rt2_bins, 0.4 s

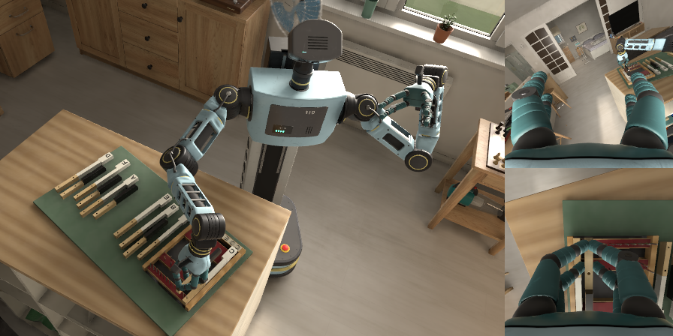R 625 -360 98, 24 -26 -94, -69 -72 2, 0, tips 19 -6 130, 19 6 130, -19 11 131, -19 -11 131. L 279 258 440, 74 -66 -8, -63 -65 -42, 112, tips 19 66 131, 19 -66 131, -19 -66 131, -19 66 131. Base. Camera 1109 -341 1184, -63 14 -76, 8 99 12

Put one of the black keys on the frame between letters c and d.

0 129 129 125 128 128 128 255 129 123 131 128 134 134 128 135 134 128 121 134 128 128 128 128 128 128 0 128 128 128 128 128 128 128 128 128 128 128 128 128 128 128
